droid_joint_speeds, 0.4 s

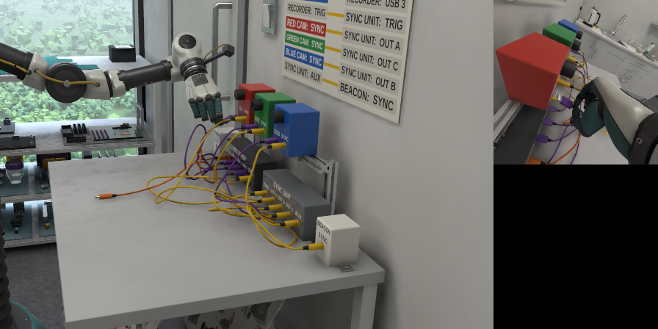R joints 62 12 44 -42 -94 98, 622 -486 138, 19 -23 -95, -33 -93 16, 0, tips 16 38 107, 19 53 108, 7 45 63, -10 43 56, -22 42 51. Torso joints 292. Base. Camera -37 -1670 494, 50 81 -31, 85 -52 3

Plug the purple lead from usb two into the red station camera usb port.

[0.04, -0.01, -0.09, -0.02, 0.04, 0.03, 1.00, 0.000, 0.000, 0.000, 0.000, 0.000, 0.000, 0.000, 0.000, 0.000, 0.000, 0.000, 0.000, 0.000, 0.000, 0.000, 0.000, 0.000, 0.000, 0.000]
